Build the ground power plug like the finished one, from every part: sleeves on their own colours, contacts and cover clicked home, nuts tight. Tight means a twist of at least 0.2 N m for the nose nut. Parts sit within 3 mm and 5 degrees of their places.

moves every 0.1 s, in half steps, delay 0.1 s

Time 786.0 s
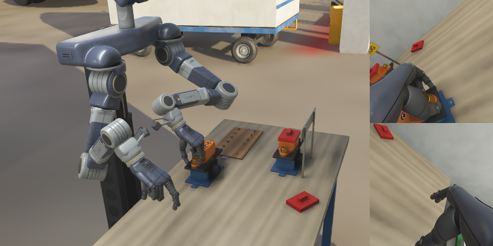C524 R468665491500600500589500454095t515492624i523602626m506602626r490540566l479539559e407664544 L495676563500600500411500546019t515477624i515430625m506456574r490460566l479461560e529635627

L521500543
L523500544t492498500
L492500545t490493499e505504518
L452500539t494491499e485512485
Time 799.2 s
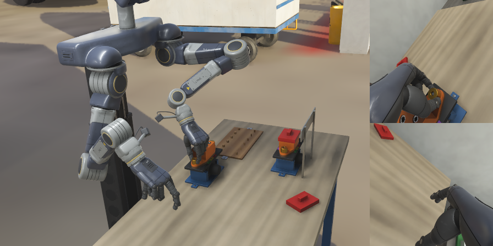C524 R469665491500600500589500454095t515492624i523602626m506602626r490540566l479539559e407664544 L496676569500600500441500580008t518469624i515437625m507455563r490457556l478459551e542594626

L499500503500520500500
L499500503500538500500t495469486i506532484e513474529
L500500504498528501500
hold
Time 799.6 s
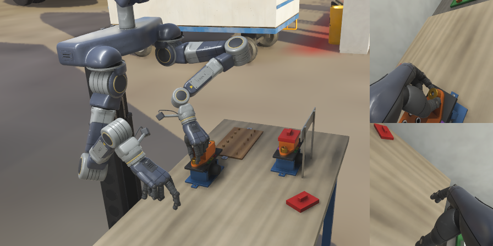C524 R469665491500600500589500454095t515492624i523602626m506602626r490540566l479539559e407664544 L496676569500600500454500589008t518469624i515437625m507455563r490457556l478459551e543591629

L499500503500502500500
hold
L499500503500504500500
L499500503500514500500t494469487
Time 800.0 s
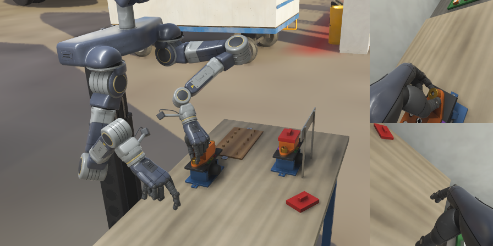C524 R469665491500600500589500454095t515492624i523602626m506602626r490540566l479539559e407664544 L496676569500600500456500590008t518469624i515437625m507455563r490457556l478459551e544591630

L499500503500522500500
L499500503500516500500
hold
hold
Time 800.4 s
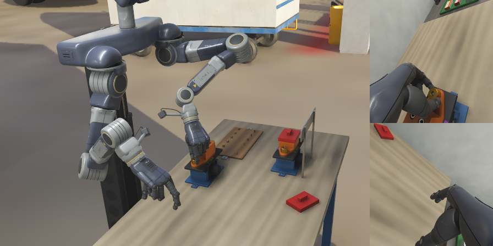C524 R469665491500600500589500454095t515492624i523602626m506602626r490540566l479539559e407664544 L496676569500600500465500594008t518470624i515437625m507455563r490457556l478459551e545589633

Lt495476491i505526489
L499502503t498492498i502509498
L499504503t500501500i500499500
Lt500502500i500498500
L499502503t500503500i500497500
L499494503t500504500i500497500
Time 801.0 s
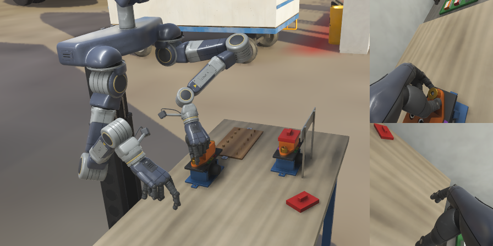C524 R469665491500600500589500454095t515492624i523602626m506602626r490540566l479539559e407664544 L496677569500600500466500594012t518472624i515435625m507455563r490457556l478459551e545589633

L499476503t498505500i500496500m500501505r500500503l500500503
L499456503i500498500m500501506r500501503l500501503e497462506
L499448503t498501500i500499500m500500506r500502507l501502506e496454509
L497450504m500500506r500501503l500501504e498456513
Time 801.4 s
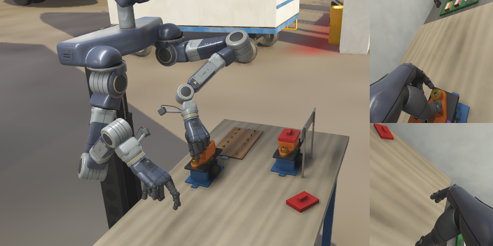C524 R469665491500600500589500454095t515492624i523602626m506602626r490540566l479539559e407664544 L496672569500600500466500594018t517476624i515431625m507456567r490458558l478459553e545585634

L499470503m500500502r500500502l500500503e497474508
L499490503t499500500m499500502r500500502l500500502
Lm499500502
Lr500500502
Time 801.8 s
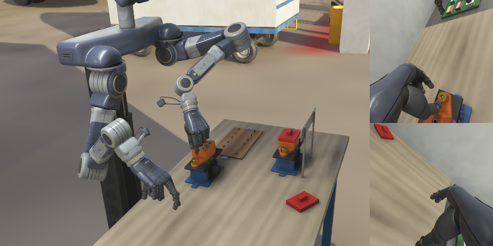C524 R469665491500600500589500454095t515492624i523602626m506602626r490540566l479539559e407664544 L496665569500600500466500594018t516476624i515431625m507456571r490459562l478460557e544579635

Lm500500502r500500502l501500501 B500499500
B500491500
B500478500
Lr500501501 B500465500
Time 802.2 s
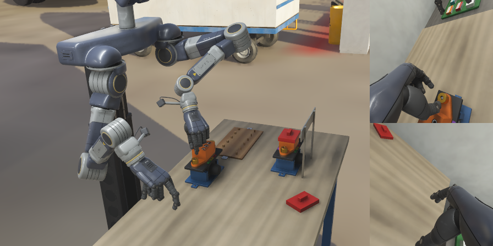C524 R468664490499600499589500454095t515492624i523602626m506602626r490540566l479539559e406664543 L495665568500600500466500594018t515476624i515430625m506456574r490459565l479460559e544579634

B500460499
B500463499
B500474499
B500489500
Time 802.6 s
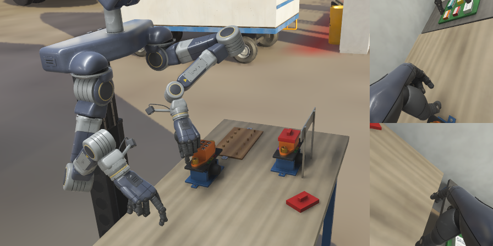C524 R459666472500600501589500453095t515492624i523602626m506602626r490540566l479539559e399664529 L486665551500600501466499594018t515476624i515430625m506456574r490460566l479460559e536579620

hold
hold
hold
hold
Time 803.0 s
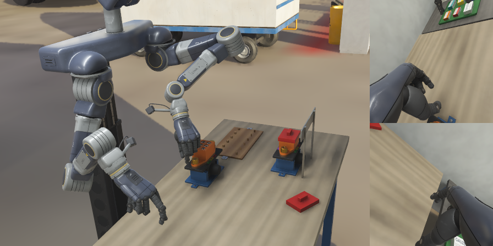C524 R460664474500600500589500454095t515492624i523602626m506602626r490540566l479539559e398664527 L487665553500600500466500594018t515476624i515430625m506456574r490460566l479460559e535579618

hold
hold
hold
hold
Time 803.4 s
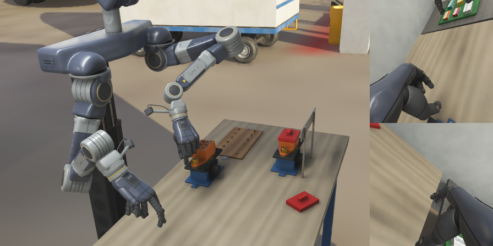C524 R459665472500600500589500454095t515492624i523602626m506602626r490540566l479539559e397664527 L486665551500600500466500594018t515476624i515430625m506456574r490460566l479460559e535579617

hold
Li500499500
Lt500504501i500494501m500500504
Lt500514502i502483502m499499521
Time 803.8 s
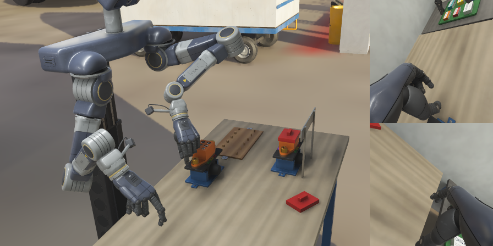C524 R459665473500600500589500454095t515492624i523602626m506602626r490540566l479539559e397664527 L486665551500600500466500594018t515477624i515430625m506456574r490460566l479460559e535579617

Lt500526501i505474501m498478542
R499498503 Lt500529498i505473498m498445544
Lt500521497i506482497m501446527
Lm502461507
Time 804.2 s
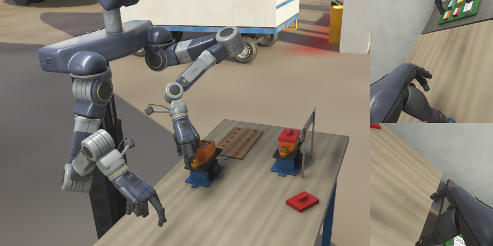C524 R459665473500600500589500454095t515492624i523602626m506602626r490540566l479539559e397664526 L486665551500600500466500594081t515505625i520399626m504420624r490460566l479460559e535579617

Lt500504499m502484499
hold
L503500501t500497501i500504501m500504500
L525502496500498500500t500489501i500512501m500513500
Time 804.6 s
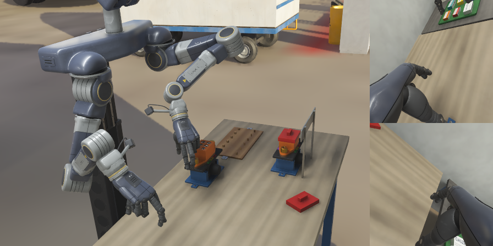C524 R459665473500600500589500454095t515492624i523602626m506602626r490540566l479539559e397664526 L486665551500600500466500594096t515512623i523395624m506395625r490460566l479460559e535579617

L551504493500496500500t500489501i500513500
L578508488500494500500t500488500i500511500m500512500e510490540
L593510483500494500500t500489500i500511500m500512500e506488537
L599510482498494501500t500488500i500512500m500512500e505488536
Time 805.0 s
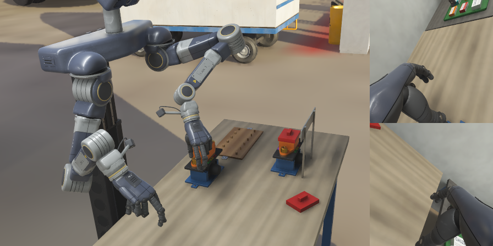C524 R459665473500600500589500454095t515492624i523602626m506602626r490540566l479539559e397664526 L499667549500600501463499593072t515498624i523410625m506410625r490460566l479460559e536578623

L601510481497494499500t500488500i500511500m500512500
L601510481499494498500t500489500i500512500m500512500
L599510482500492500500t500490500i500512500m500512500e501498506
L599510482500492500500t500491500i500505500m500505500e499498498
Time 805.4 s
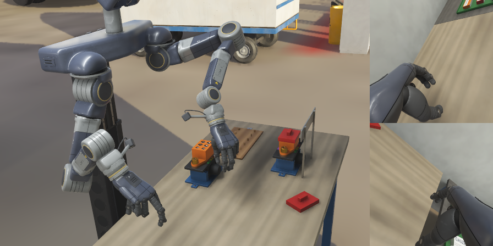C524 R459665473500600500589500454095t515492624i523602626m506602626r490540566l479539559e397664526 L522669544500600500459500591042t515483625i523426626m506427625r490460566l479460559e538577629

L599510482499494498500t500491500i500505500m500505500e500502496
L599510482499494498500t501494499i500505499m500505499r500500499e505522502
L601508481500492500500t500498500i500503500m500503500r500499500e509538504
L601510481498492501500t500492498i500504499m500504499e508544498
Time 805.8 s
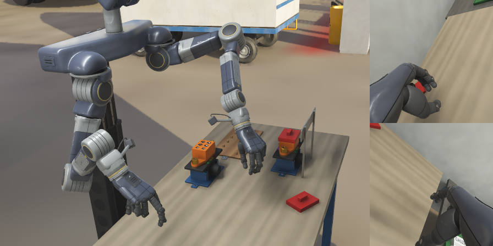C524 R459665473500600500589500454095t515492624i523602626m506602626r490540566l479539559e397664527 L544672539500600501454499589024t515473624i523434625m506434625r490460566l479460559e538578629

L599510482497494499500t502480494i499509498m500509497r500500498l500500498e506546490
L599510482499494498500t500501500i500499500m500499500r500501500l500501501
L599510482501494497500i501496501r500500501
L594516482499494498500t499511503
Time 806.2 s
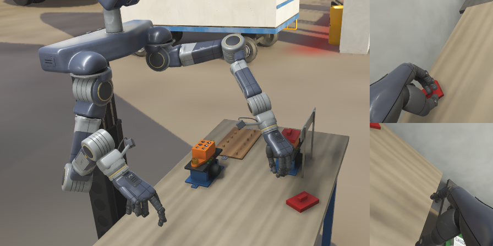C524 R459665473500600500589500454095t515492624i523602626m506602626r490540566l479539559e397664527 L567674534499600500449500586013t516466622i523437624m506437624r490460565l479461559e539589628

L588526483499494498500m500498501
L568544487499496498500
L544560493499496498500e476560454
L521556500
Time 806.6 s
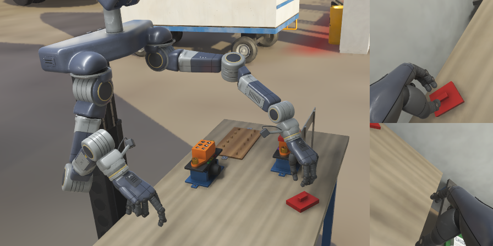C524 R459665473500600500589500454095t515492624i523602626m506602626r490540566l479539559e397664527 L584683531499600500446500584024t515473624i524434625m506434625r490460566l479461560e537604620

L505542502
L499522503
hold
hold
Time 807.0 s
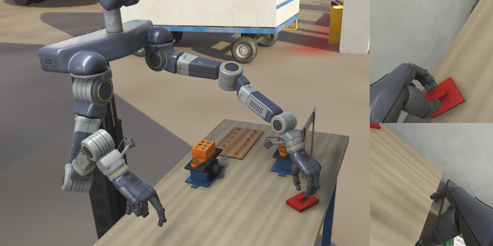C524 R459665473500600500589500454095t515492624i523602626m506602626r490540566l479539559e397664527 L586691531500600500445500584024t515473624i524434625m506434625r490460566l479461560e534612615

hold
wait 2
L496494500
hold
hold
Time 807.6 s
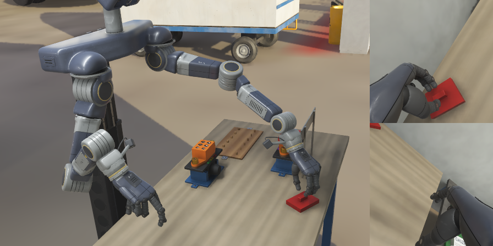C524 R459665473500600500589500454095t515492624i523602626m506602626r490540566l479539559e397664527 L586690530500600500445500584024t515473624i524434625m506434625r490460566l479461560e534612615

L499498503
hold
L497500504
L497512504
L497522504
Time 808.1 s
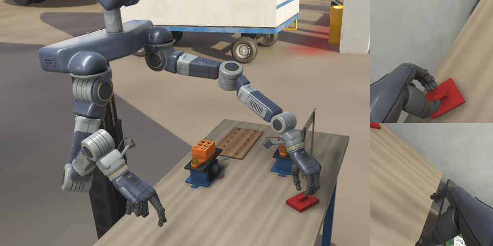C524 R459665473500600500589500454095t515492624i523602626m506602626r490540566l479539559e397664527 L586690530500600500445500584024t515473624i524434625m506434625r490460566l479461560e534612615

L496528502500502500500
L499524503
L496516502
L499502503
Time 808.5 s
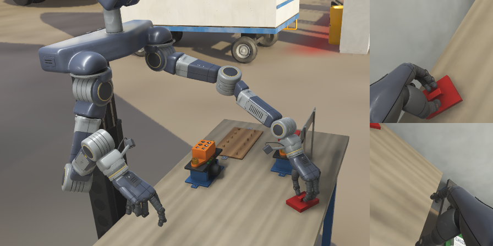C524 R459665473500600500589500454095t515492624i523602626m506602626r490540566l479539559e397664527 L585696530500600500446500584024t515473624i524434625m506434625r490460566l479461560e532616613

hold
hold
Lt500495500i500504500m500504500
Li500505500m500505500
Lt500495500i500505500m500505500
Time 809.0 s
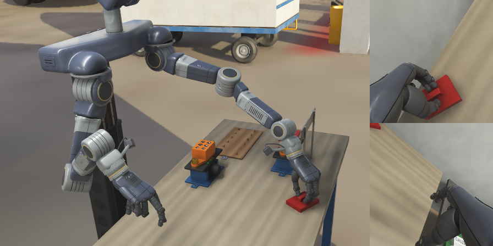C524 R459665473500600500589500454095t515492624i523602626m506602626r490540566l479539559e397664527 L586697530500600500446500584022t515472624i524435625m506435625r490460566l479461560e531617612

Lt500496500i500505500m500505500
Lt500496500i500505500m500505500
Lt500501500i500503500m500506500
Lt500496499i499502499m500502499r500500499l500499499
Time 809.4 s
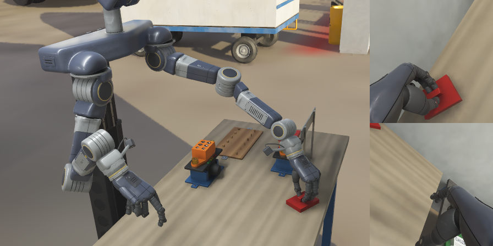C524 R459665473500600500589500454095t515492624i523602626m506602626r490540566l479539559e397664527 L586697530500600500446500584012t515467625i524441626m506441626r490460566l479461560e531617612

Lt501488496i499504498m500503497r500500497l500499498
Lt502481493i498506497m500505496l501500497
Li499507498m500507497r500500497l501500497
L497494504t501484495m499508497r500500497
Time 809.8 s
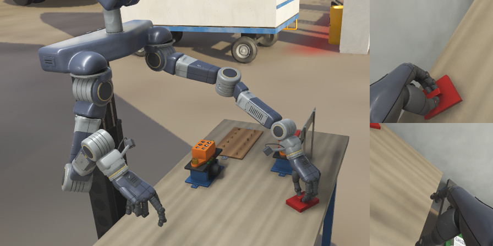C524 R459665473500600500589500454095t515492624i523602626m506602626r490540566l479539559e397664527 L586697530500600500446500584010t515466624i524442625m506441625r490460564l479461558e531617612

L496470505i499509497r500500497l501500498
L490444507500498500500r500500497l500500498
L475430518500496500500m500508496r500500497l500500498e532428544
L459428529500494500500e532410551
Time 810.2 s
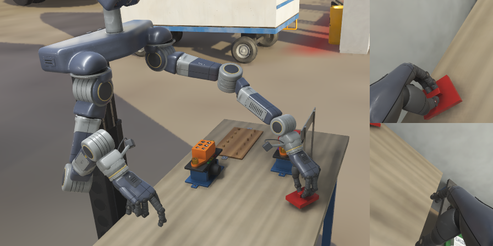C524 R459665473500600500589500454095t515492624i523602626m506602626r490540566l479539559e397664527 L585691530500600500445500584009t515466624i524442625m506441625r490460560l479461555e534612616

L441438542500490500500i498508497r500499497l500499498e525400552
L422452555500486500500e514406552
L413462562501484502500e506422554
L412462560499484503500t502484494r499499499l500499499
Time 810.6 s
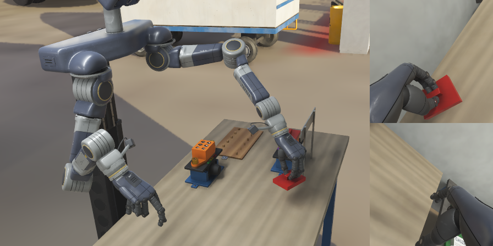C524 R459665473500600500589500454095t515492624i523602626m506602626r490540566l479539559e397664527 L573677539501600500439501579009t515466624i524442625m507441625r491459557l479460552e540590628

L413460557499484503500
L413462557501484502500
L413462557501484502500r500498499l500499499e492458536
L413460557501484502500e490460532
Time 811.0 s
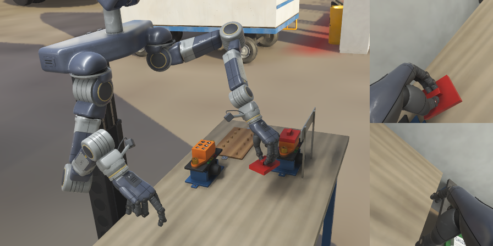C524 R459665473500600500589500454095t515492624i523602626m506602626r490540566l479539559e397664526 L557670550500600500431501573009t515466624i524442625m507441625r490458556l478459552e539578639

L413460557501484502500e490464528
L413462557501484502500e493478529
L413462557500486500500e497500529
L413462557500486500500e501506527
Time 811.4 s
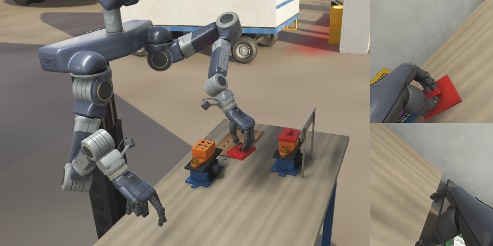C524 R459665473500600500589500454095t515492624i523602626m506602626r490540566l479539559e397664527 L536661565500600500422500562009t515466624i524442625m507442625r490457556l478458551e537570646

L414460556501484502500e502512517
L414462556501484502500e504516507
L416474556501486502500e508532489
L422492553501486502500e512530467
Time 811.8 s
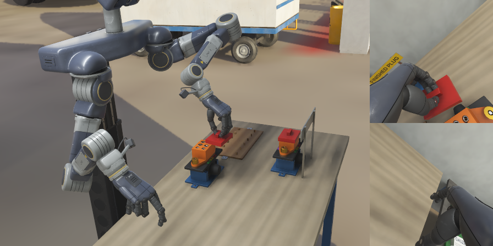C524 R459665473500600500589500454095t515492624i523602626m506602626r490540566l479539559e397664526 L517653578500600499415501553009t515466624i524442625m507442625r490457556l478458551e537572651

L441520538501490502500e511530451
L466546520503494501500e512540451
L486546507e505538463
L495534503e502526478
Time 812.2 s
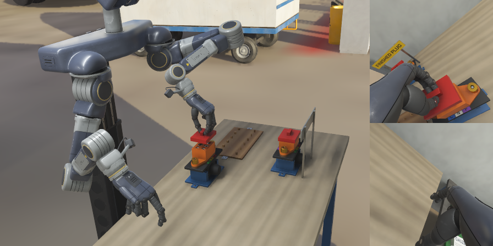C524 R459665473500600500589500454095t515492624i523602626m506602626r490540566l479539559e397664527 L505657586500600500411500546009t515466624i524442625m507442625r490457556l478458551e540579642

L496518502
hold
hold
hold
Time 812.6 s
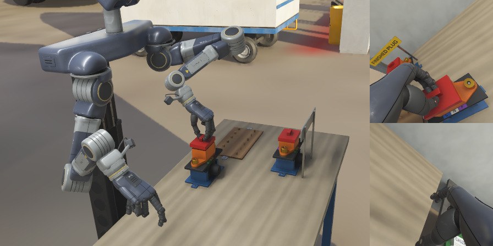C524 R459665473500600500589500454095t515492624i523602626m506602626r490540566l479539559e397664526 L504661586500600500411500546009t515466624i524442625m507442625r490457556l478458551e540583639

hold
hold
L501500502
L501500502
L501500502
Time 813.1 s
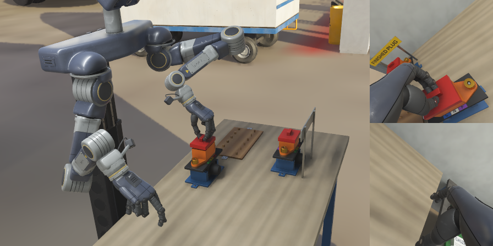C524 R459665473500600500589500454095t515492624i523602626m506602626r490540566l479539559e397664526 L504661586500600500411500546009t515466624i524442625m507442625r490457556l478458551e540583640

hold
hold
L496502502496498497500
L495504503493498495500
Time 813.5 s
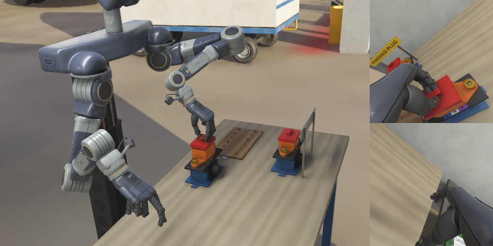C524 R459665473500600500589500454095t515492624i523602626m506602626r490540566l479539559e397664526 L505662586500600500411500546009t515466624i524442625m507442625r490457556l478458551e540583640

L495504503494498497500
hold
L498502501
L498504501
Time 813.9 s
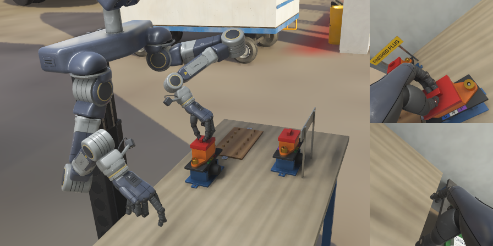C524 R459665473500600500589500454095t515492624i523602626m506602626r490540566l479539559e397664526 L504662586502600497411503545009t515466624i524442625m507442625r490457556l478458551e540585638

L498506501t503484495
L499506503
L499504503
hold
